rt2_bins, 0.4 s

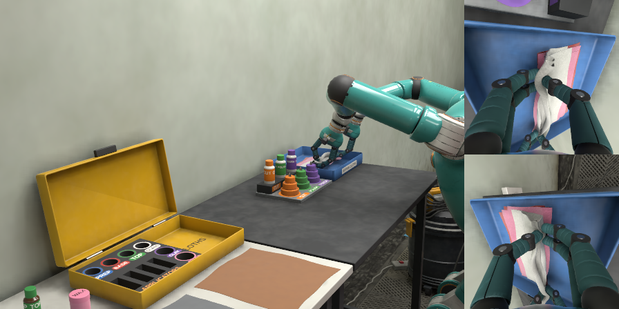R 586 -142 48, 44 0 -90, -90 0 -44, 0, tips 0 -7 144, 12 8 146, -12 8 146. L 585 29 49, 45 0 -89, 89 0 45, 0, tips 0 7 144, 12 -9 146, -12 -9 146. Base. Camera -273 1893 597, 54 -81 -24, -83 -55 -3

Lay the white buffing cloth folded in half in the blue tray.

0 126 127 127 128 128 128 255 128 128 128 128 128 128 128 128 128 126 128 127 128 128 128 255 128 128 128 128 128 128 128 128 128 128 128 128
